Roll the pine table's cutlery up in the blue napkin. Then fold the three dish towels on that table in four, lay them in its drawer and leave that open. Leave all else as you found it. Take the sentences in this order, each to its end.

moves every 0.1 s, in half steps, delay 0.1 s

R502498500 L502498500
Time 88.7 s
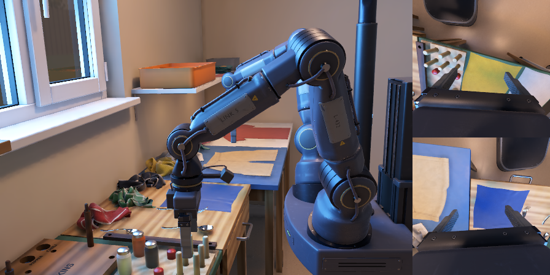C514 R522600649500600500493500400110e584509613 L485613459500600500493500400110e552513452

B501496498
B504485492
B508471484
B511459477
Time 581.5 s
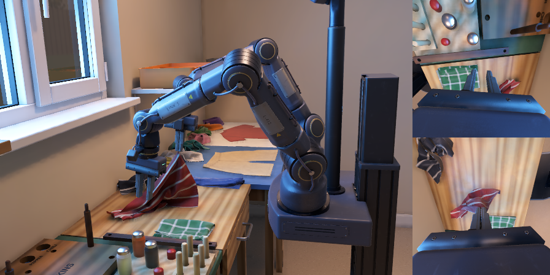C514 R473596603486599504596514477001e552512625 L448614535487599503409487540024e520522503

R517494496
R506498499
hold
hold
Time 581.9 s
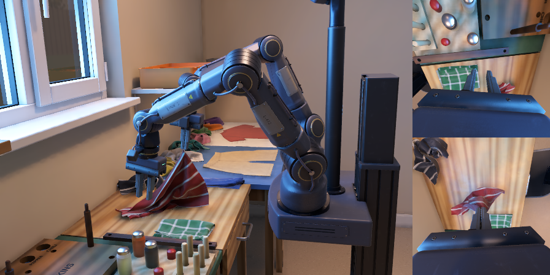C514 R475596602487599504596514476001e553512625 L448614535487599503409487540024e520522503

hold
hold
hold
R507508509 L509500507
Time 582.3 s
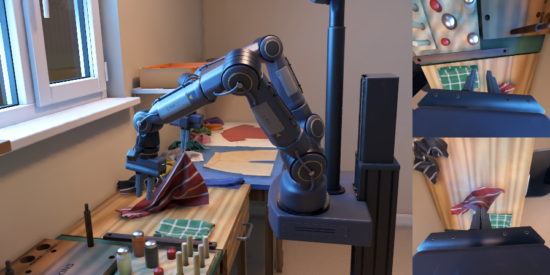C514 R475596602487599504596514476001e553512625 L448614535487599503409487540024e520522503

R512518519498500500500 L518504516500498498500
R517528530494500499500 L527508525500496498500
R522538537494500499500 L535512532500494496500
R524542539494500499500 L538512536498494496500
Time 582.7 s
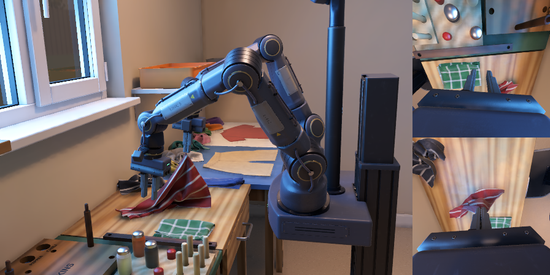C514 R478602608487599501596513475001e554511629 L453617540488599503408488538024e521521504

R524542539492500499500 L538512538498494496500
R524540541492500499500 L540514541500494496500
R524538541494500499500 L542516541501494494500
R524536541494500499500 L542514541499494494500
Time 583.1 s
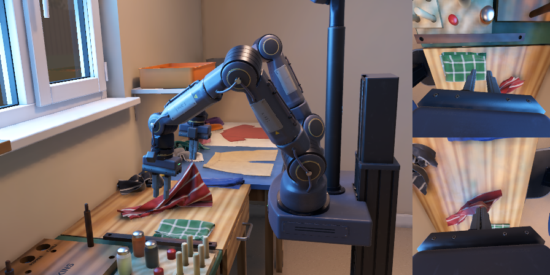C514 R483611616488599496596511475001e555511635 L461620548492600502406491534024e520520508

R524536541492500499500 L542514543
R524534541492500499500 L541514545500496496500
R522532539494500499500 L541516545500494496500
R522530537494500499500 L541516545498494496500
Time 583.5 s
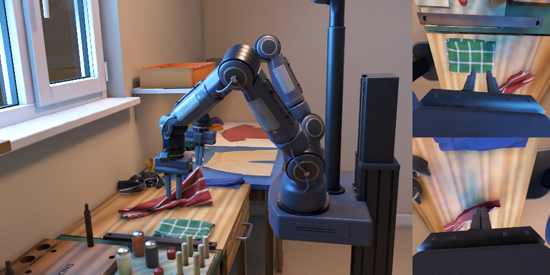C514 R488620626489599490596508474001e555512642 L471624559495600501405495529024e519520512

R522528537494500499500 L541514545498496496500
R522526537492500499500 L541514545500496496500
R520526534494500499500 L539514545500496496500
R520524534494500499500 L539514547
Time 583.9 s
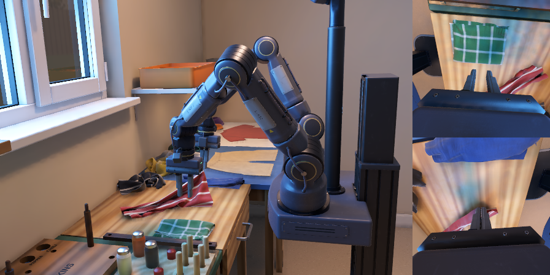C514 R492625633489598485596507474001e555513648 L479627567498600500404498527024e517520517

R519522532494498499500 L537512544500496498500
R515516526494498499500 L530510536
R510510519 L521508524500498498500
R505504509 L513504511
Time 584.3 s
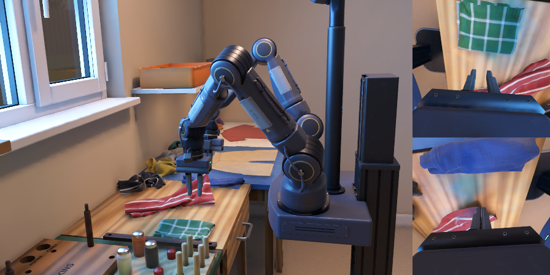C514 R495629639490598481597505475001e555515653 L485629575499600500403499525024e515520523

L506500503
hold
L500498500
hold
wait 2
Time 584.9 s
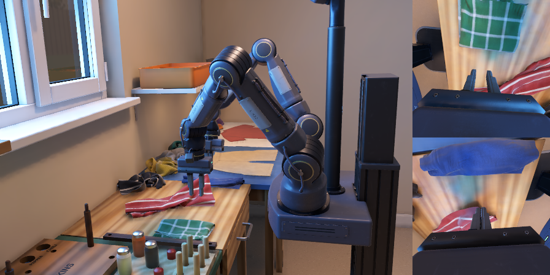C514 R495629639490598481597505475001e555515653 L485630576499600500403499525024e515521523

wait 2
L500498498
hold
L502500498
L502500498
hold
R504498502 L504500504
R507496507 L507502511500498500500
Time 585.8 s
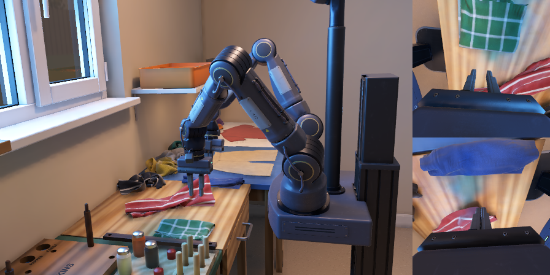C514 R495629639490598481597505475001e555515653 L485630575499600500403499525024e515521523

R511494513 L510506519500496500500
R512494519500498500500 L513510528500494500500
R514492524 L514512534500494500500
R514492524500498500500e513496505 L516514534500494500500
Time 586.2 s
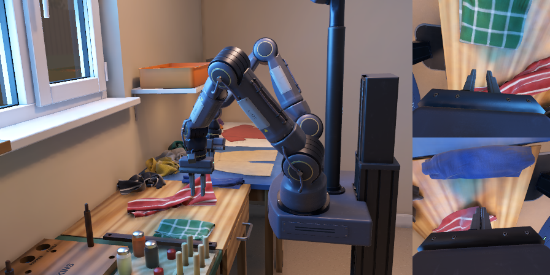C514 R497629642490598481597505475001e558514655 L487632580500600500402500521024e513522528

R516492522500498500500e514496504 L516512534500494500500
R514492520e513498507 L516512534500496500500
R514492522500498500500e513498509 L517512530500496500500
R510494515e510498505 L512508521500496500500
